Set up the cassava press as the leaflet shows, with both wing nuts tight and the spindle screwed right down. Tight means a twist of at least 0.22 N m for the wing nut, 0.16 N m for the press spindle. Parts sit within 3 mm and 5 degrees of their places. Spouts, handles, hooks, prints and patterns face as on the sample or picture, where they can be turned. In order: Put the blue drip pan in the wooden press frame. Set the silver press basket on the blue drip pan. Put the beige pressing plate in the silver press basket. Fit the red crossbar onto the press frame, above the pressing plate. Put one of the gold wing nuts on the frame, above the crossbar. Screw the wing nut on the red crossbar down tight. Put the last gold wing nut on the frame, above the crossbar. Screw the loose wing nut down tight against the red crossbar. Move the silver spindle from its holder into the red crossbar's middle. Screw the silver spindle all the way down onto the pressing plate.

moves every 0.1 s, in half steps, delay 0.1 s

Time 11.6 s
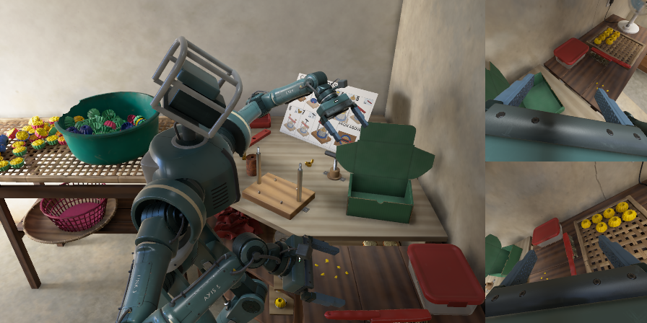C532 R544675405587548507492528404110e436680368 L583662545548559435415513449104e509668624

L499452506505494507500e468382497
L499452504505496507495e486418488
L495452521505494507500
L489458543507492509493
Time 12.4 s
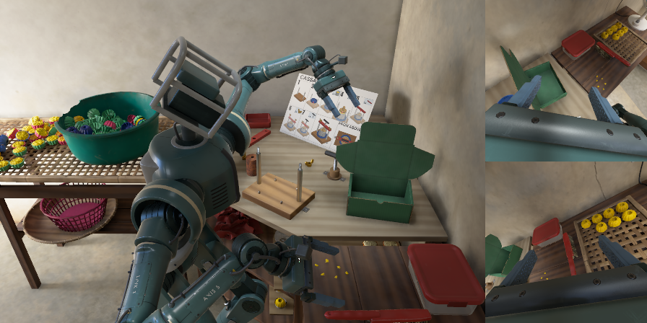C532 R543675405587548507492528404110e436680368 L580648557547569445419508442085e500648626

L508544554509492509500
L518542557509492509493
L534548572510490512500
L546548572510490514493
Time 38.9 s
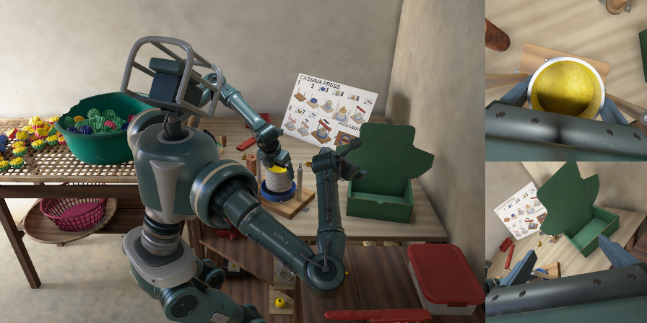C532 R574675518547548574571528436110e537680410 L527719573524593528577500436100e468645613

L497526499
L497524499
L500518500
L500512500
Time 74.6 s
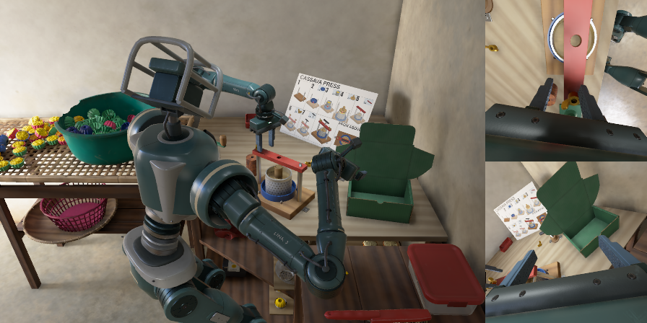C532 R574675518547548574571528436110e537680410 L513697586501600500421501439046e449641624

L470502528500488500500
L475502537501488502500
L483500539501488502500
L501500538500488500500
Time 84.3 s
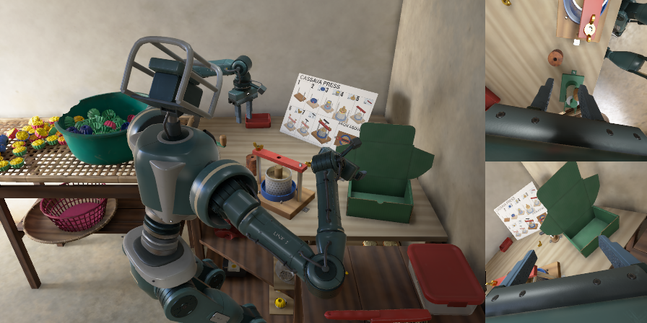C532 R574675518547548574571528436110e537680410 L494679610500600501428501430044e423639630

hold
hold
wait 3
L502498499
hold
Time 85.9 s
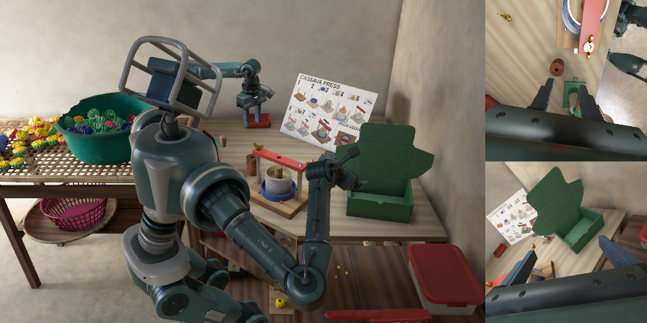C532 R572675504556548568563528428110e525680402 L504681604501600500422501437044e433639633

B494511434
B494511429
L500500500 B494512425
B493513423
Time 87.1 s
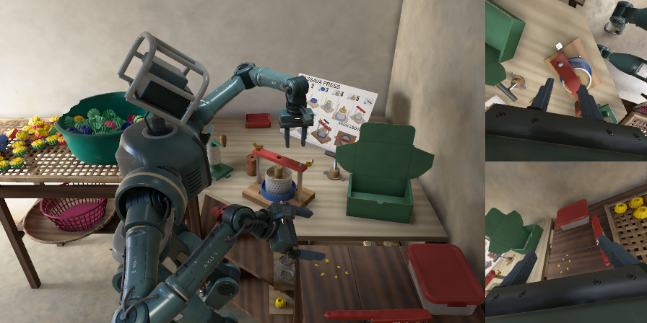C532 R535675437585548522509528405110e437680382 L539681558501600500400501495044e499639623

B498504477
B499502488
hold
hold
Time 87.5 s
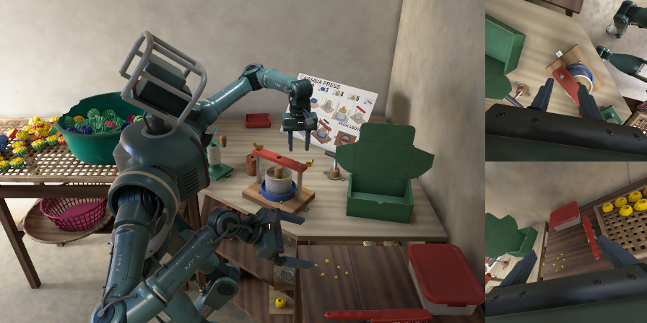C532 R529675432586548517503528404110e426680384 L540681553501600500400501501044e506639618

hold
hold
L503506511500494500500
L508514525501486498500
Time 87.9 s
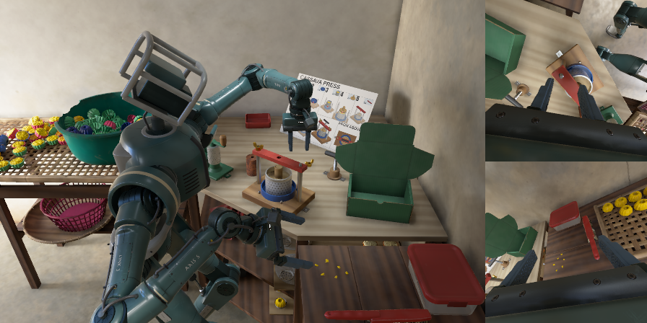C532 R530675432586548517503528404110e426680384 L540681553501600500400501501044e506639619

L511522536501478496500
L513528543500472494500
L516530548500470492500
L519530553501468488500
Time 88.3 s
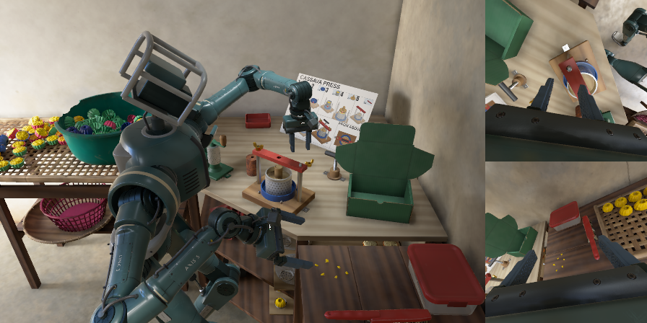C532 R530675432586548517503528404110e426680384 L543685560504600500401504485044e503642624

L519532553500468485500
L519532553500468485500
L519530551498468483500
L519530551498468483500
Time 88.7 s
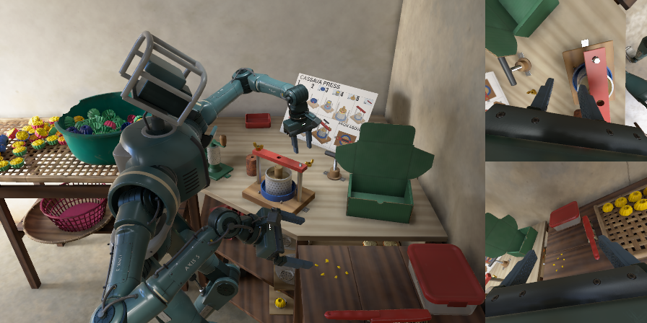C532 R530675432586548517503528404110e426680384 L548693573515599503410514459044e496648631

L519530553498470485500
L519532553496470484500
L519534553493468486500
L518534555492466490500
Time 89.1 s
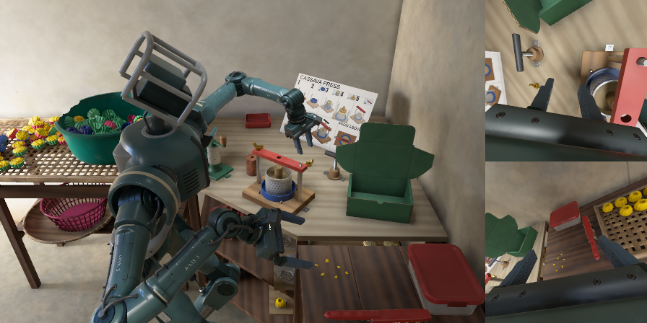C532 R530675432586548517503528404110e426680384 L552700585526597505425523438044e489653637

L518534557491466494500
L516536556490466497500
L514536556491466502500
L515536554490466506500
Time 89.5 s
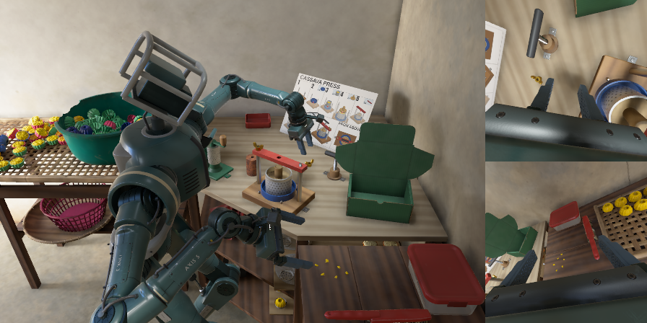C532 R529675432586548517503528404110e426680384 L556708598528596505445520419044e482657641

L513536551490468508500
L512536549491468512500e501498498
L512536549492468514500
L512534547492470514500
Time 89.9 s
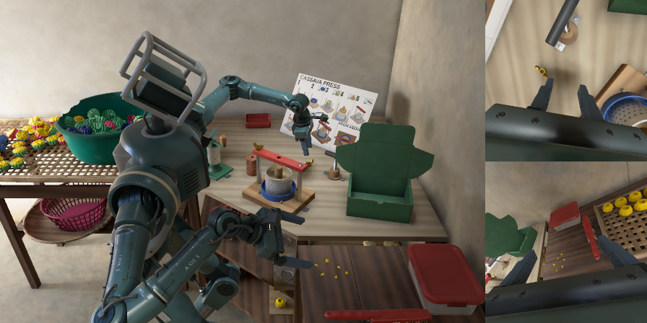C532 R529675432586548517503528404110e426680384 L559716609519598504466510406044e481658642

L510536548492470514500
L510536548494468513500
L510538546496468514500
L510540546497468512500
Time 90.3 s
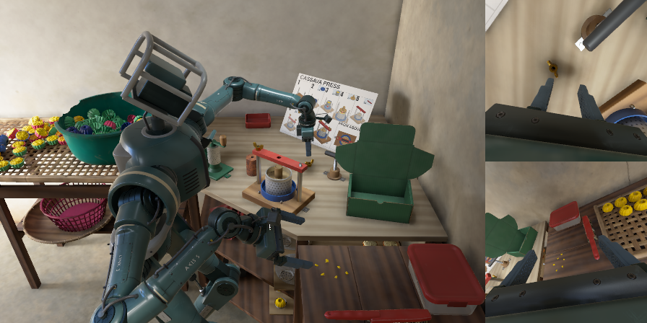C532 R529675432586548517503528404110e426680384 L561724620508600501489502401044e485659640

L511542544497468510500
L509542542498468508500
L507534527499476504500
L505524514500484500500
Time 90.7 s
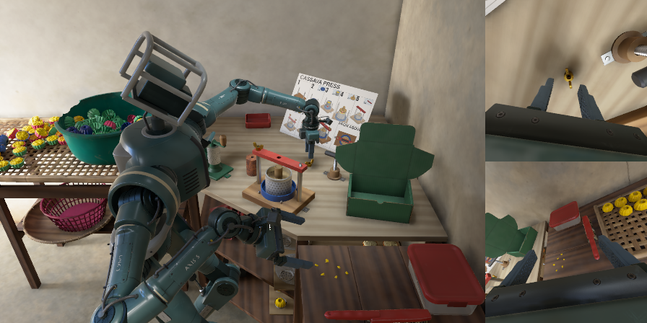C532 R530675432586548517503528404110e426680384 L563733629500600500513500401044e490661637

L500512506
L499504502
hold
hold
L501506490
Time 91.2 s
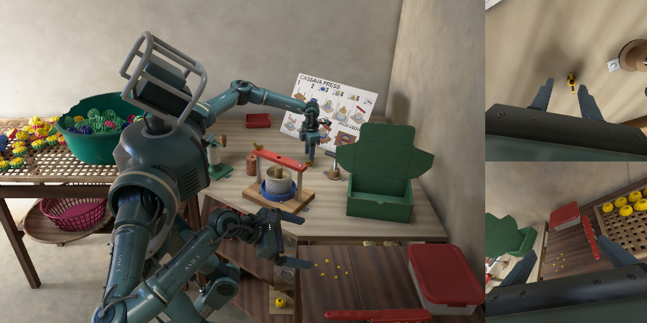C532 R530675432586548517503528404110e426680384 L563736630500600500518500402044e491662637

L501514482
L500528484
L498540491
L499538496
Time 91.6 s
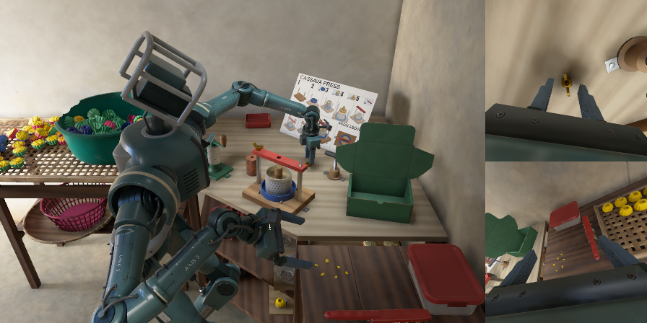C532 R529675432586548517503528404110e426680384 L564740627500600500518500402044e492663636

L501528498
L500514500
hold
hold
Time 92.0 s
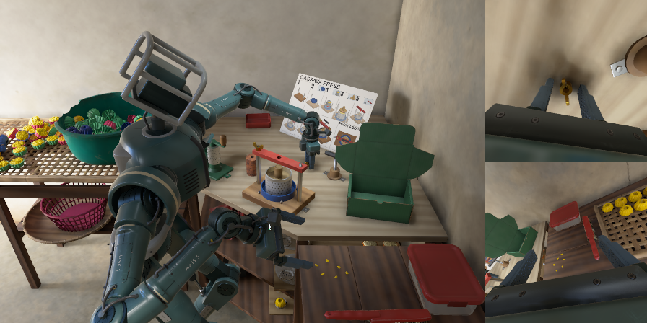C532 R530675432586548517503528404110e426680384 L563745627500600500518500402044e493665635

L500500500500500500460
L500500500500500500460
L500500500500500500461
hold
hold
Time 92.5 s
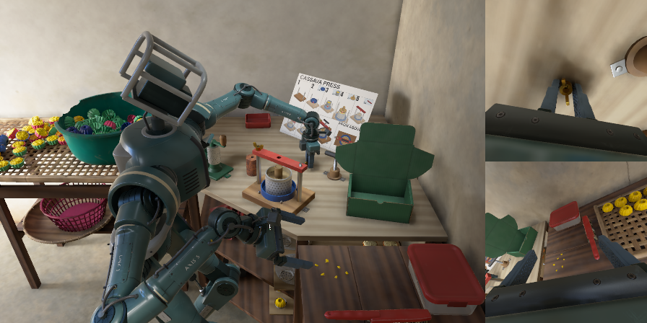C532 R530675432586548517503528404110e426680384 L564745627500600500518500402021e493665635

hold
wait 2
L500486500500502500500
L499468496500506500500e497486505
L494442482500516500500e485478508
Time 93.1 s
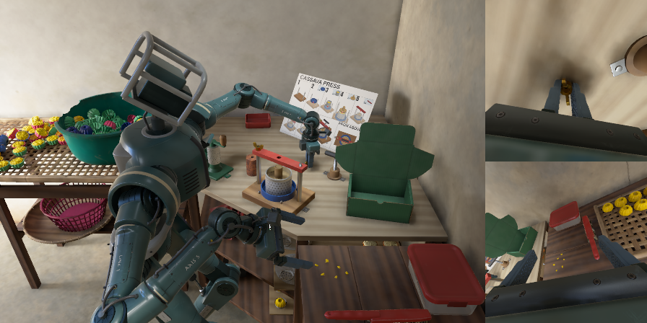C532 R530675432586548517503528404110e426680384 L563744627500600500517500401018e493664635

L488424468499524502500e483476510
L484420452499528502500
L479426440500530500500
L475430431500530500500
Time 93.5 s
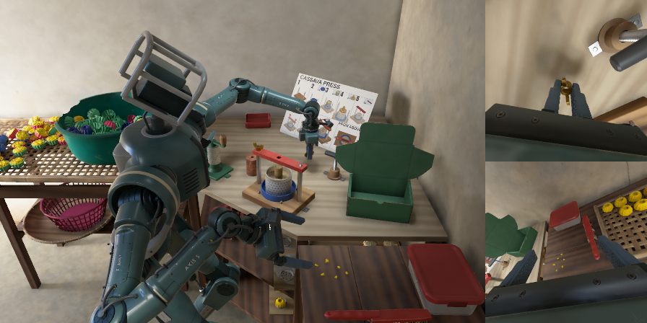C532 R529675432586548517503528404110e426680384 L561729620500600500501500400018e490659637

L474434427499530502500
L475438425499530502500
L473442422499530502500
L471444422500530500500
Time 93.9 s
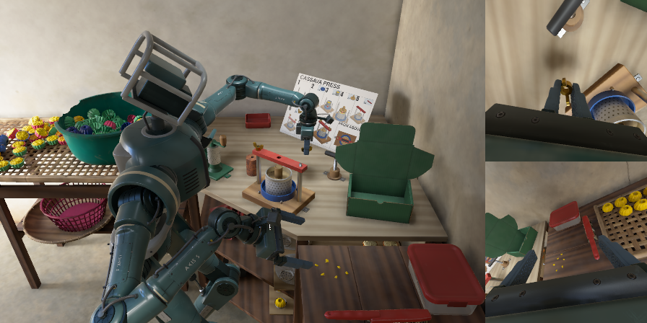C532 R529675432586548517503528404110e426680384 L556716606500600500480500402018e489656638

L472446420500530500500e516478488
L472446420499530502500e524472480
L472448420499530502500e527472476
L472450418498530501500e528474474
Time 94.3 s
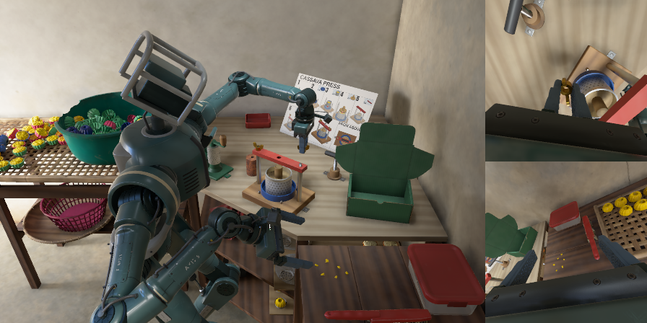C532 R529675432586548517503528404110e426680384 L549702586500600501456501410018e492652635

L471454416498530501500
L470464417500528500500
L473476424500526500500
L483496448500520500500
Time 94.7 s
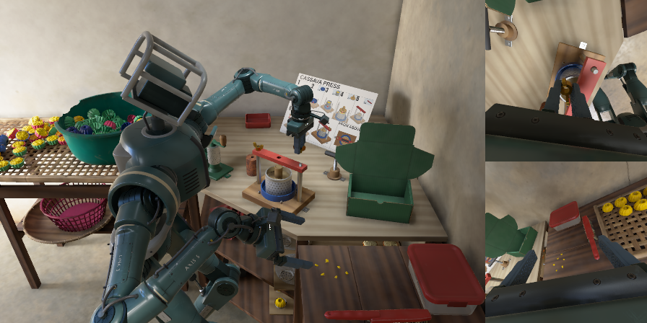C532 R530675432586548517503528404110e426680384 L543692568500600500436500423018e499646628

L491512473499512502500
L496512491498506501500
hold
hold
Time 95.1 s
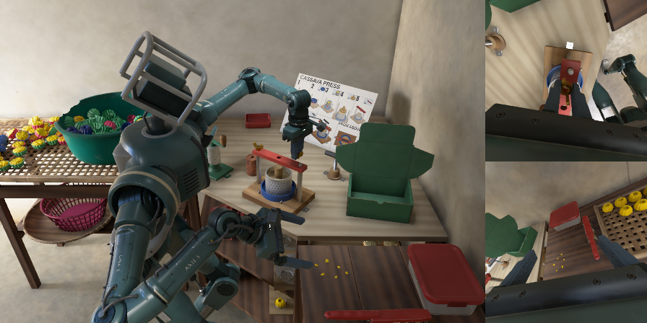C532 R530675432586548517503528404110e426680384 L540693560499600500428500430018e503645625

L500500500
hold
L503502495
L507506489
L513510483
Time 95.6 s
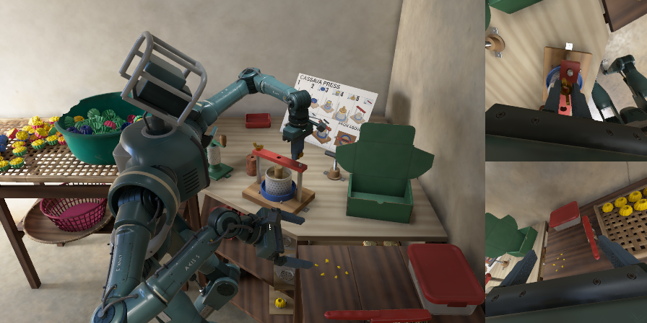C532 R529675432586548517503528404110e426680384 L541693560500600500428499430018e503645625

L514512479502502499500
L510512484
L506512491
L503512497
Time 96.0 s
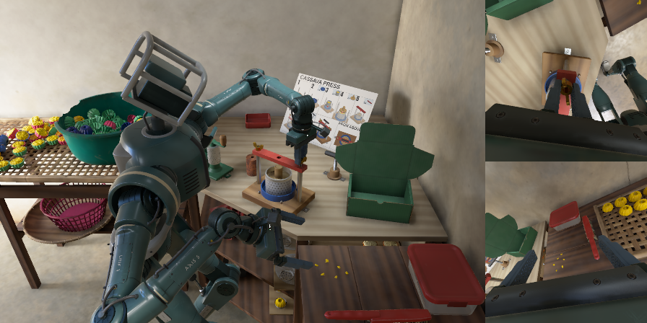C532 R530675432586548517503528404110e426680384 L543696556500600501428501431018e506645621

L500512500
hold
hold
hold
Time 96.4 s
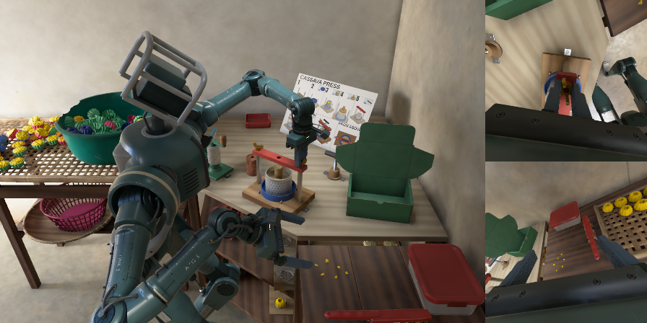C532 R529675432586548517503528404110e426680384 L543697556500600501428501431019e506646621

L501502498500544500500e500498500
L501502498499588502500
L499502498499602502500
L499502498499596502528
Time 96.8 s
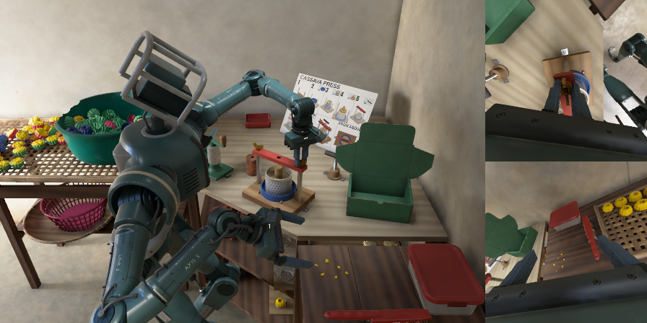C532 R529675432586548517503528404110e426679384 L543697556500600501410501457018e506646621

L499502498499562502500
L499502498
hold
hold
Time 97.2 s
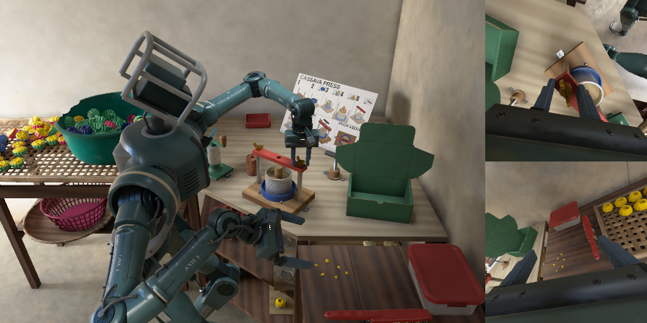C532 R529675432586548517503528404110e426679384 L543698556500600501400500502043e507648621

hold
L501500502
L509496519500496500500e489492511
L519494536500490500500
L530496535500488500500
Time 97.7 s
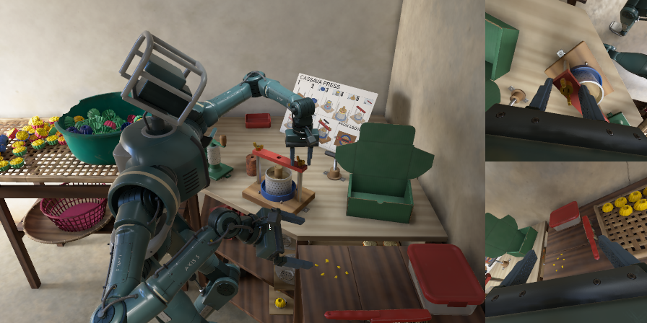C532 R530675432586548517503528404110e426679384 L544697557500600501400500501046e506647622

L537500524500488500500
L540500507500488500500
L539500494501488498500
L529500479501488498500
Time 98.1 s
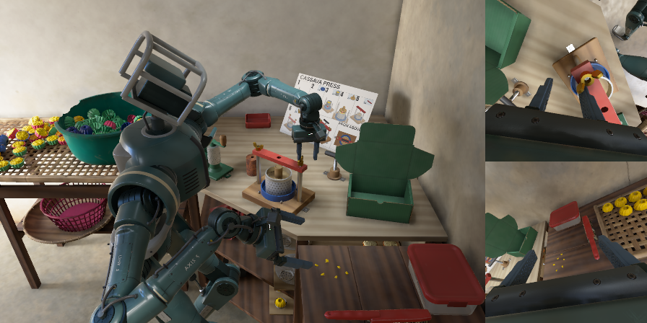C532 R529675432586548517503528404110e426679384 L551697562499600500400499492047e506647622

L515500469500488500500
L506500462500488500500
L500500463501488498500
L484502469500488500500
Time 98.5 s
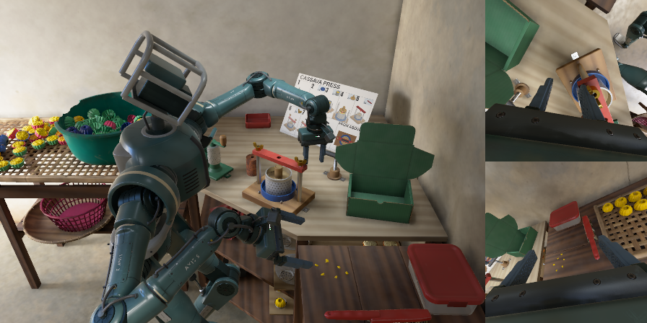C532 R529675432586548517503528404110e426679384 L555697557500600501402500482046e510646616

L468500479500488500500
L460500495500488500500
L459500508500488500500
L467500522500486500500
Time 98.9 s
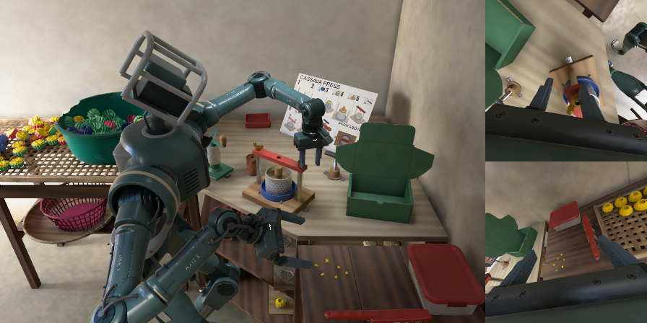C532 R530675432586548517503528404110e426679384 L550697552500600501404500474046e510646616

L478500536500488500500
L487500542499488502500
L494500544499488502500
L510500538500488500500
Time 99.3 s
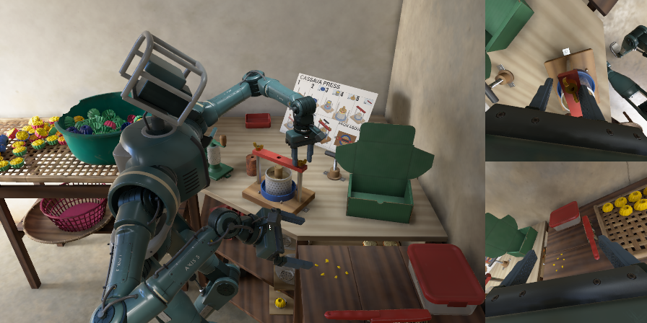C532 R529675432586548517503528404110e426679384 L544697559500600501407500464047e505647622

L527500530500488500500
L537502516502488501500e506494491
L539502502502488501500e515490481
L533500484500488500500
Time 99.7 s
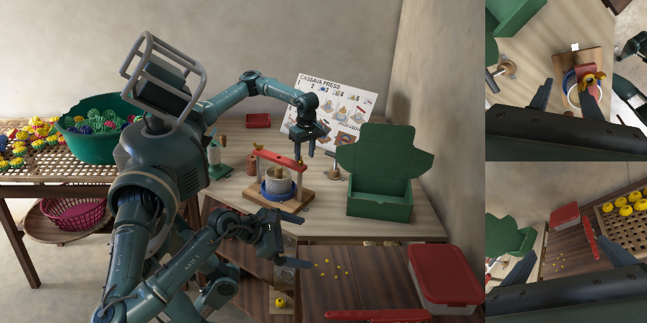C532 R529675432586548517503528404110e426680384 L549697565500600501410500456047e504647624

L524500473501488498500
L515500467501488498500
L508500463498488499500
L491502464498488499500
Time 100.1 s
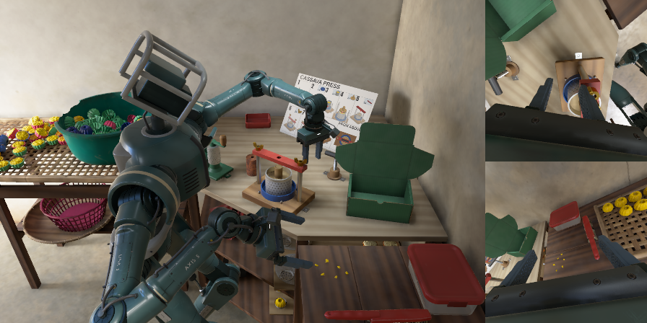C532 R529675432586548517503528404110e426679384 L554697562500600501414500449046e508646619

L474502472500488500500
L462500486500488500500
L457500499500488500500
L461500514500488500500
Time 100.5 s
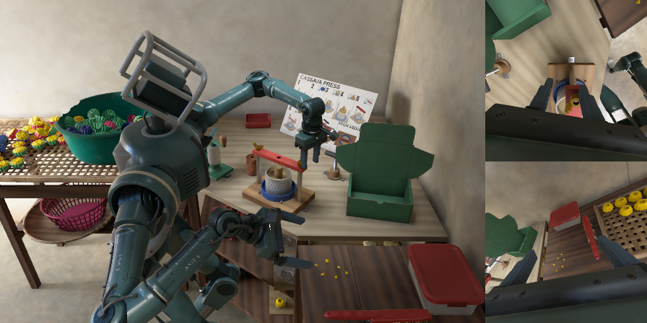C532 R530675432586548517503528404110e426679384 L550697555500600500420500440046e509646617

L470500527500488500500
L476500535500488500500
L483500541499488502500
L500500539499488502500
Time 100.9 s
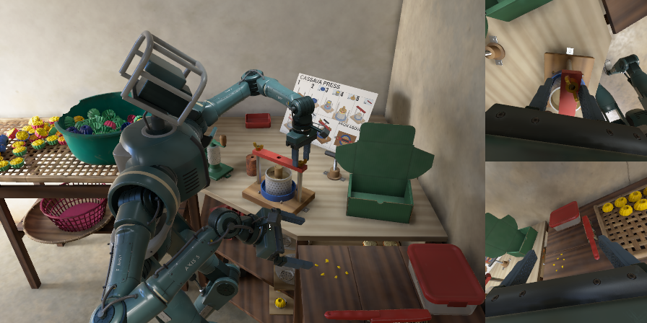C532 R530675432586548517503528404110e426679384 L543698560501600500426501433047e504647624

L518500534502488501500
L531500523502488501500
L539500510500488500500e509492488
L536502495500488500500
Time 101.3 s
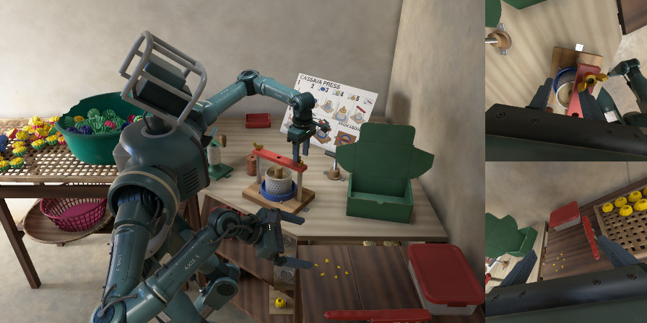C532 R529675432586548517503528404110e426679384 L545697567500600501433500426047e501648627

L530500481501488498500
L524500471501488498500
L519500468500490500500
L510502480500494500500
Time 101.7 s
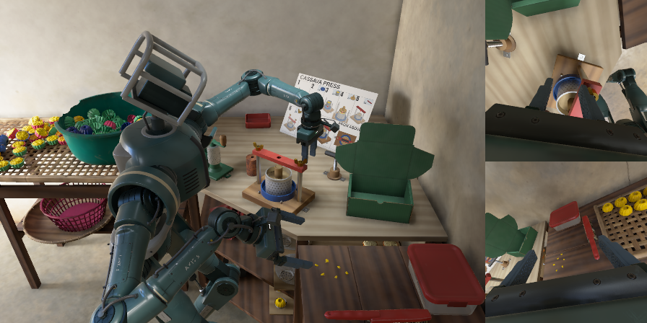C532 R529675432586548517503528404110e426680384 L552698564500600501440500420046e506646622

hold
L500500500
hold
L499500498500498500500
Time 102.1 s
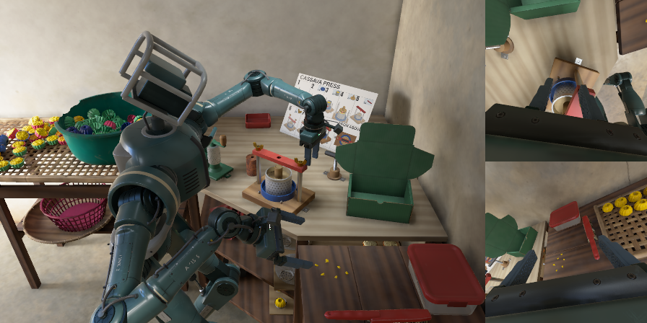C532 R529675432586548517503528404110e426680384 L553698561500600501442500419046e507646620

L490500485500494500500
L479500471500490500500
L465500476500490500500
L458500489500488500500
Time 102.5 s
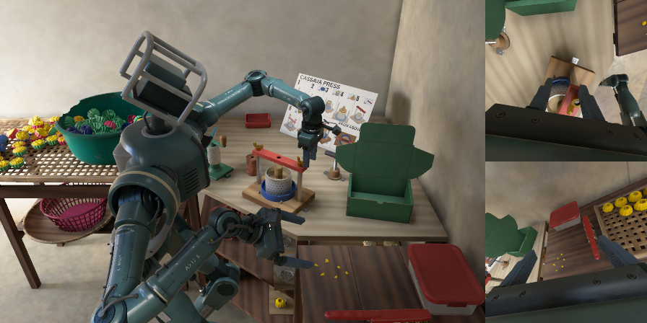C532 R530675432586548517503528404110e426680384 L550698558500600501446501416046e508646619

L457500505500488500500
L462500517500488500500
L468500527499488502500
L475500533499488502500
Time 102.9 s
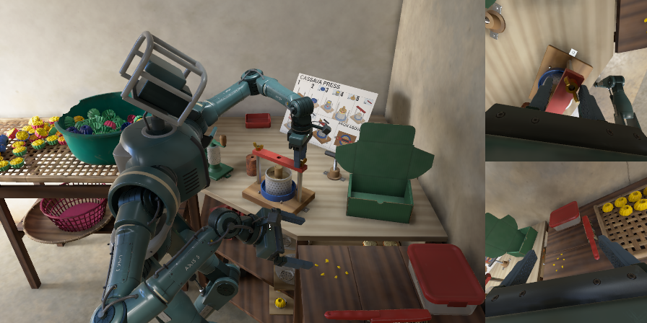C532 R530675432586548517503528404110e426680384 L543698558501600501453501412046e505646623

L490500539500488500500
L508500539500488500500
L525500530500488500500
L535500516502488501500
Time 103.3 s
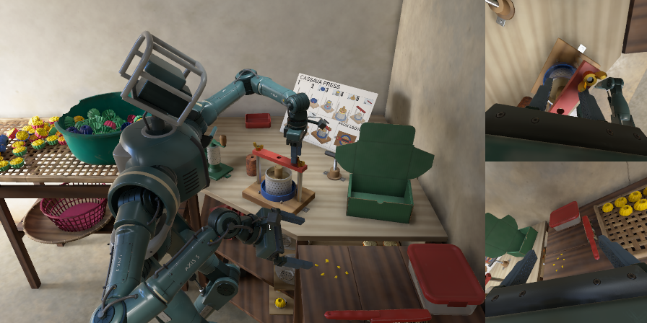C532 R529675432586548517503528404110e426680384 L541698567500600500463500407047e499648629

L537500502502488501500e515488483
L534502490500488500500
L532500482501488498500
L524502473500488500500
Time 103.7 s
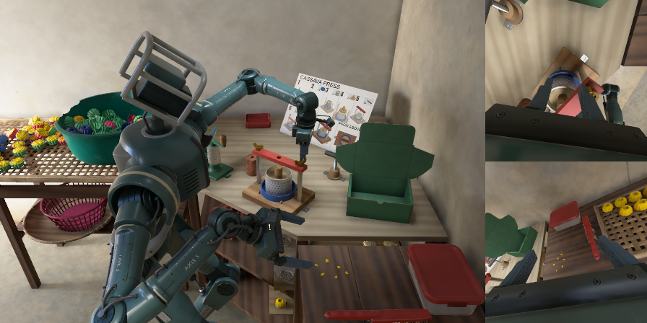C532 R529675432586548517503528404110e426680384 L548698567500600501472500404046e502646626

L508502463500488500500
L490500460500488500500
L473500470500488500500
L462500481500488500500
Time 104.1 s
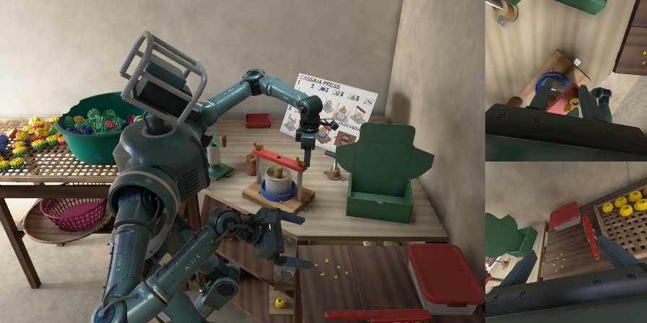C532 R530675432586548517503528404110e426680384 L549698560500600501481501402046e506645621

L458500493498488499500
L458500503498488499500
L460500516500490500500
L469500523500490500500
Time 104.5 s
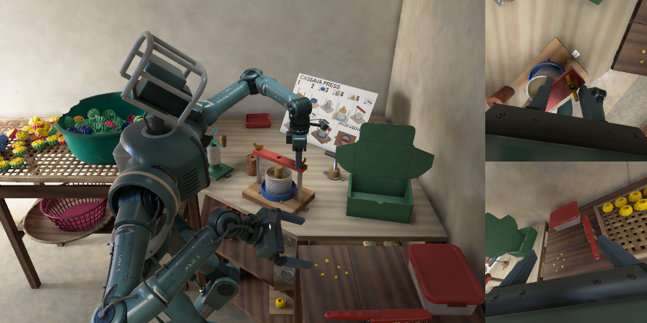C532 R530675432586548517503528404110e426680384 L540698559500600500490500401047e504645623

L488500505
L509500484499498502489
L526502474
L531506477
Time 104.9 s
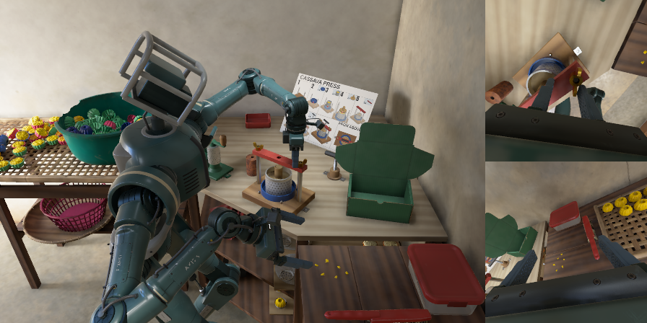C532 R529675432586548517503528404110e426680384 L539698558500600500494500400038e503646625

L520504489
L507502498
hold
L500500500500500500464
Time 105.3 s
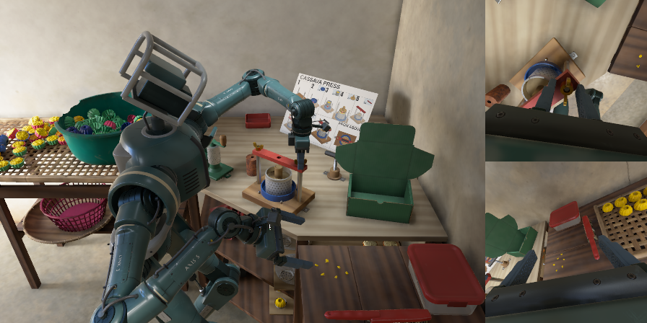C532 R529675432586548517503528404110e426680384 L543699556500600500494500400036e506646621

hold
hold
hold
hold
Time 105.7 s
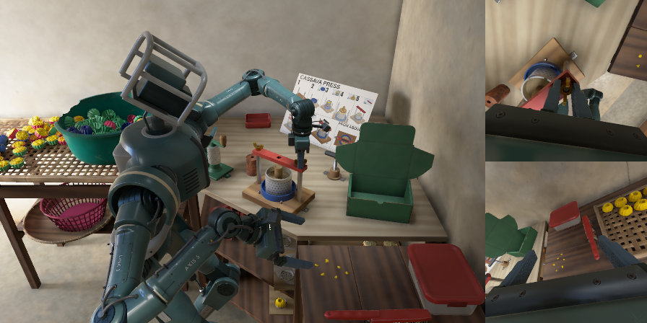C532 R530675432586548517503528404110e426680384 L543699556500600500494500400020e506646621

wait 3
L500500500500544500500e501494496
L500500500500588500500
L500500500500598500500
L500500500500594500500
